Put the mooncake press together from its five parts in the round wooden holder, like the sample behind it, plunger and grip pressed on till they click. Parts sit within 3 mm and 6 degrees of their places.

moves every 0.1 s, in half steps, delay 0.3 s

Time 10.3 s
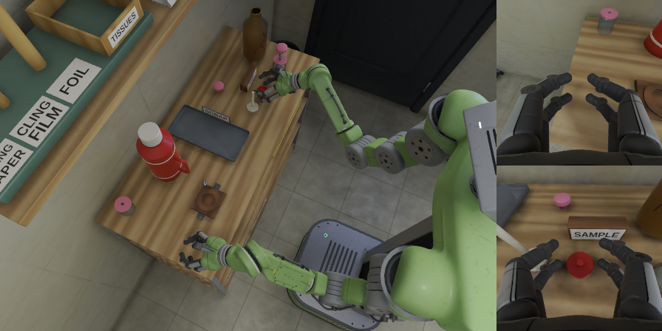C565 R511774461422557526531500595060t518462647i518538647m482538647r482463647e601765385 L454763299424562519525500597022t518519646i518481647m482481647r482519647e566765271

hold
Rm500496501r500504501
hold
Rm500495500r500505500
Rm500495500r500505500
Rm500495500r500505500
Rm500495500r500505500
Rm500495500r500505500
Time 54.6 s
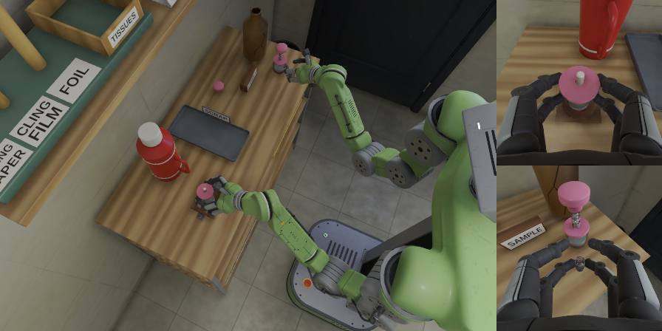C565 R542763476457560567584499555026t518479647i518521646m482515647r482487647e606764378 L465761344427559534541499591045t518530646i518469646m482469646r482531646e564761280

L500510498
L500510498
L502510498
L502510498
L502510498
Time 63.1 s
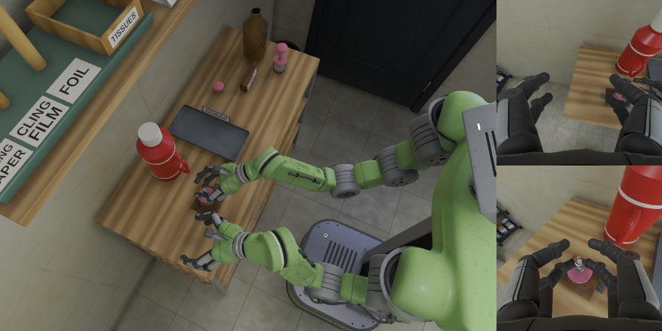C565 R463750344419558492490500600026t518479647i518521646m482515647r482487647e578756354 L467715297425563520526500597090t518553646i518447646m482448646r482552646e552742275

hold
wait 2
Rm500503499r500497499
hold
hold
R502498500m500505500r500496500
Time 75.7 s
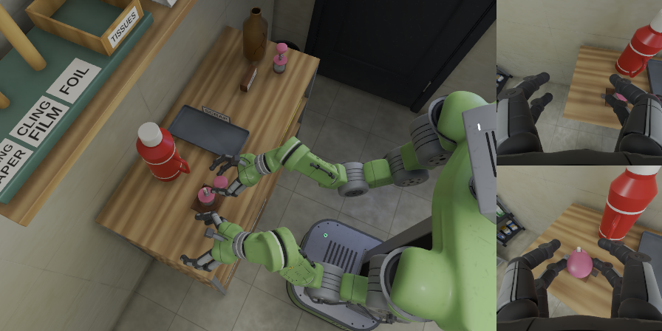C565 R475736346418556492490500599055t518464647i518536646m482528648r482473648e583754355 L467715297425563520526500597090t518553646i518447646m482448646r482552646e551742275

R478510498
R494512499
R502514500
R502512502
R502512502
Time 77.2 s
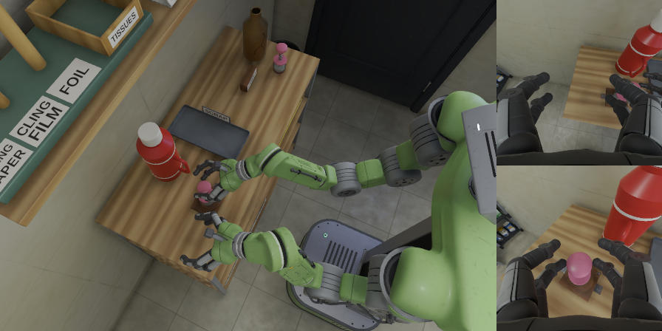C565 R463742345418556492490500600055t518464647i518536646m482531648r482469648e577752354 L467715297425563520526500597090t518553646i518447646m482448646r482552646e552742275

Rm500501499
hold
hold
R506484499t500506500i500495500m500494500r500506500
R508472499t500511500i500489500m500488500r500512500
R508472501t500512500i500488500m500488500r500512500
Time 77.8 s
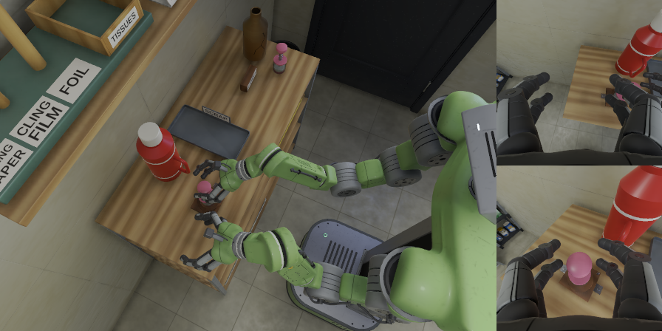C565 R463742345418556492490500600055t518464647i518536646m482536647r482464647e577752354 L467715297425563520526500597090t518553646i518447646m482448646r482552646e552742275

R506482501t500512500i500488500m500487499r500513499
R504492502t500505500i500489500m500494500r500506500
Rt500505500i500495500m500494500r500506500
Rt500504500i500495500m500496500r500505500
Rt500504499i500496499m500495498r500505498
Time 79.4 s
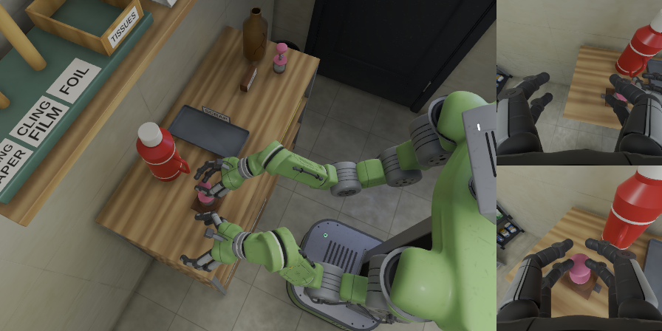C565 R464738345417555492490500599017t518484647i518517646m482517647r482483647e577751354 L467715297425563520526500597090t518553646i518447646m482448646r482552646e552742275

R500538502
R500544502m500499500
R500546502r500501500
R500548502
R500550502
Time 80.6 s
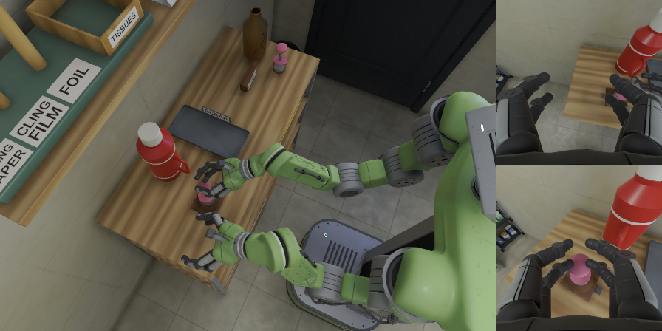C565 R465739344415553492490500599017t518484647i518517646m482517646r482483646e578753354 L468714297425562520526500597090t518553646i518447646m482448646r482552646e551742275

R510456503t500483500i500518500m500522500r500480500
R532458503t500482500i500519500m500519500r500482500
R553464505t500482500i500519500m500517499r500483500
R567472507t500482500i500519500m500516500r500483500
R571476509t500483500i500518500m500517500r500482500
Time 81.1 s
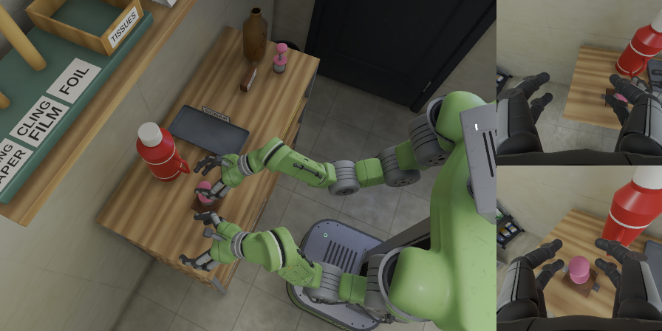C565 R466733345418556492490500599054t518465647i518534647m482537647r482463647e575749354 L466715297425563520526500597090t518553646i518447646m482448646r482552646e551742275

R569478507t500482500i500518500m500518500r500482500
R563482508t500485500i500518499m500518499r500482499
R555484506t500488499i500514499m500514499r500487499
R547486505t500493499
R534490503r500497500
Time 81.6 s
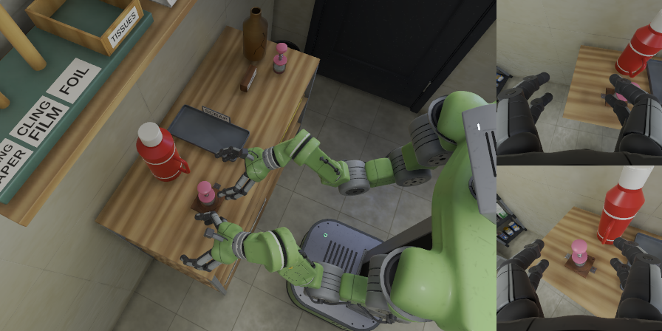C565 R483726347417556492490500599111t518436647i518563647m482563647r482436647e583750355 L467715297425563520526500597090t518553646i518447646m482448646r482552646e551742275

R524494502
R514496501
hold
hold
hold
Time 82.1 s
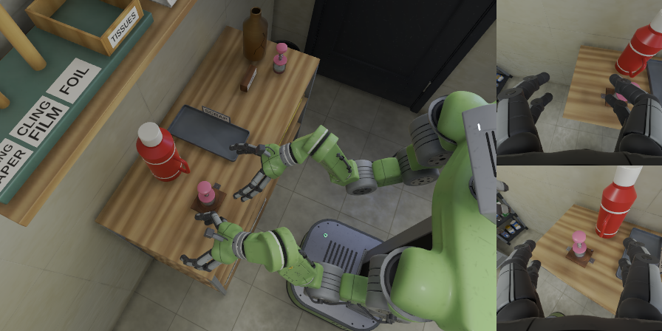C565 R493723348418556492490500600126t518426646i518574646m482575646r482426646e589751355 L467715297425563520526500597090t518553646i518447646m482448646r482552646e551742275

hold
hold
hold
hold
hold
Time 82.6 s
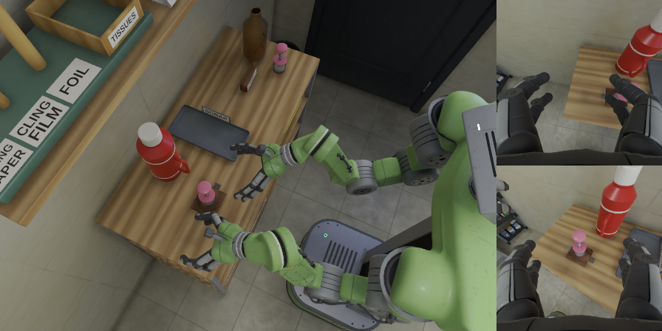C565 R493723348418556492490500599126t518426646i518574646m482574646r482426646e589751355 L467715297425563520526500597090t518553646i518447646m482448646r482552646e551742275

hold
hold
hold
hold
hold
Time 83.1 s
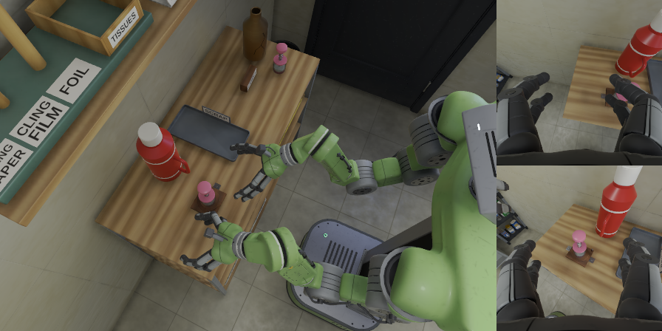C565 R493723348418556492490500599126t518426646i518574646m482574646r482426646e589751355 L467715297425563520526500597090t518553646i518447646m482448646r482552646e551742275

done
